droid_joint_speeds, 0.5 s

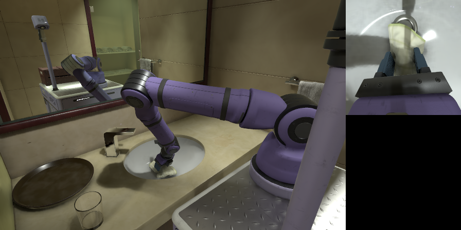R joints -38 79 -35 110 144 39 64, 807 5 694, 44 6 -89, 15 -99 0, 47. Camera 56 494 1367, 73 -56 -38, -61 -79 -1

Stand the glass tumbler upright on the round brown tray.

[0.00, 0.00, 0.00, 0.01, 0.02, 0.02, 0.00, 0.00]
